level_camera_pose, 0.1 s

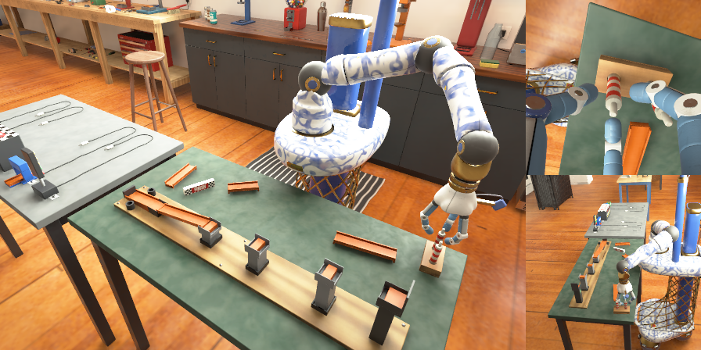R 464 608 615, 1 100 0, -75 1 -66, 37, tips 0 -25 147, 23 13 146, -23 13 146. Base. Camera 1495, 0 57 82, 100 0 0
R616652404501600500425501434037t500500500i500500500m500500500 B500500500

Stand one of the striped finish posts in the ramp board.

R616654404501600500425501434029t500502500i498499500m503499500
